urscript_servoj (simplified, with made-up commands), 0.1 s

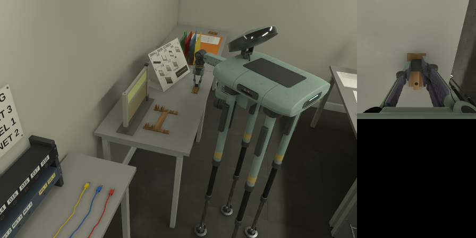R joints 73 93 -89 84 -87 91 67, 725 -297 38, 0 0 -100, -83 -56 0, 23. Torso joints 618. Base. Camera -634 1243 1188, 57 -57 -59, -67 -74 8
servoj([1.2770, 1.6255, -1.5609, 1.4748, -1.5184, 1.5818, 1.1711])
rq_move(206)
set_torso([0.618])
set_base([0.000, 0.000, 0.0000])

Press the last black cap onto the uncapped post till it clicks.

servoj([1.2729, 1.6655, -1.5278, 1.4804, -1.4819, 1.6174, 1.1846])
rq_move(227)
set_base([0.000, 0.000, 0.0001])
